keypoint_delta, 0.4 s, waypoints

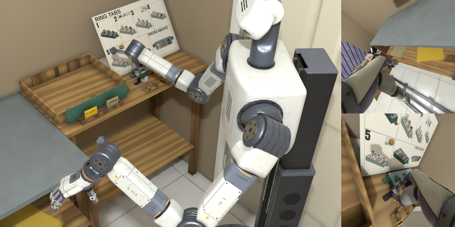R -130 1145 1740, 0 100 6, 16 -6 98, 5, tips 15 32 124, 15 62 126, 7 43 74, -10 40 66, -21 39 59. L -273 1067 904, 0 100 0, 100 0 5, 96, tips 15 12 123, 21 -106 124, 4 -106 125, -13 -107 122, -28 -104 102. Camera 1978, 1 62 78, 100 -2 0

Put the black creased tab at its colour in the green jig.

R495501500501500507521501487t500500500i500500500m500500500r500500499l500500499 L500500500500500500500500500
